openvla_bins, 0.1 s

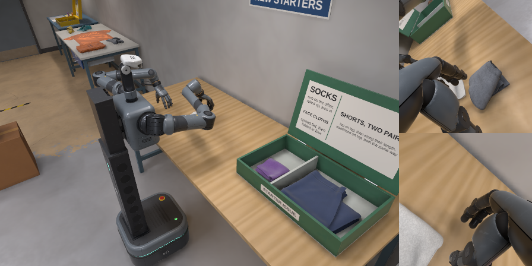R 32 -169 1964, -6 87 49, 83 -23 51, 52, tips 17 12 123, 27 81 125, 6 81 124, -16 81 121. L -269 -209 2025, 6 83 56, -67 -38 63, 96, tips 17 13 122, 29 -105 124, 6 -107 125, -18 -107 121. Base. Camera 1076, -6 -83 -56

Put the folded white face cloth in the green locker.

121 129 141 128 129 131 138 128 128 128 128 128 128 128 128 128 128 128 128 127 127 129 128 128 128 255 128 128 128 128 128 128 128 128 128 128 128 128 128 128 128
